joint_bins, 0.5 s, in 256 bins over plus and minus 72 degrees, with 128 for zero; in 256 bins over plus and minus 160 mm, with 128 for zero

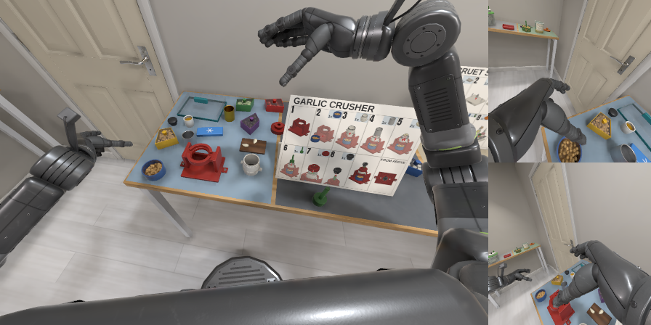R joints 56 46 -22 118 85 -60 52, 438 -98 436, -1 83 -55, 92 23 33, 96, tips 15 -12 123, 21 106 124, 4 106 125, -13 107 122, -28 104 102. L joints 10 59 -13 126 12 -74 124, 488 367 188, 71 -30 -63, -38 -92 0, 96, tips 15 12 123, 23 -106 124, 6 -106 125, -10 -40 66, -21 -39 59. Torso joints 375. Base. Head -5 53. Camera 65 -6 598, 59 -5 -81, -9 -100 0

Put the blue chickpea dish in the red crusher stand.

128 128 128 128 128 128 128 255 128 128 128 128 128 128 128 128 128 128 128 128 128 128 128 120 103 106 125 85 111 145 255 128 128 128 128 128 128 128 128 128 128 128 128 128 128 128 127 128 128 128 128 128
